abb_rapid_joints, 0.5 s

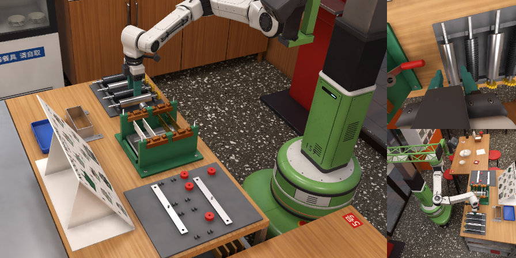R joints 85 80 -105 110 75 -80 27, 731 -301 906, 0 0 -100, 1 -100 0, 45. Torso joints 471. Base. Camera 1322 1177 1953, -40 -68 -61, -88 46 6
MoveAbsJ [85.0,79.8,-104.6,109.7,75.2,-79.8,26.8], vmax, fine, tool0;
g_MoveTo 44.9;
Set_torso [471.0];
Set_base [0.0,0.0,0.0];

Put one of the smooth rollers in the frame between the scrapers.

MoveAbsJ [84.2,76.9,-108.3,106.3,72.2,-76.7,25.7], vmax, fine, tool0;
Set_torso [471.9];
Set_base [0.1,0.0,0.0];
